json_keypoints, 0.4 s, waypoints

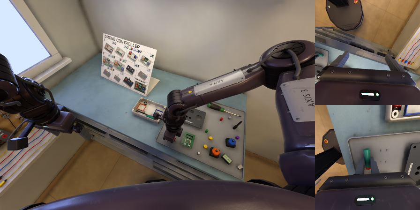R 379 -99 23, 0 0 -100, 87 -50 0, 16. L 337 280 232, 0 0 -100, 24 97 0, 110. Base. Head -5 53. Camera 129 -5 647, 60 -6 -80, -9 -100 0
{"right": {"points": [378.3, -98.4, 143.2, 362.8, -89.7, 23.2, 394.3, -107.9, 23.3]}, "left": {"points": [337.9, 279.6, 351.9, 353.2, 342.7, 231.9, 321.7, 216.6, 231.9]}, "base": [0.0, 0.0, 0.000], "head": [-0.091, 0.923]}

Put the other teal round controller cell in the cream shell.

{"right": {"points": [378.5, -98.5, 178.5, 370.0, -93.8, 58.4, 387.7, -104.0, 58.5]}, "left": {"points": [337.6, 279.5, 352.1, 352.9, 342.6, 232.1, 321.5, 216.5, 232.1]}}
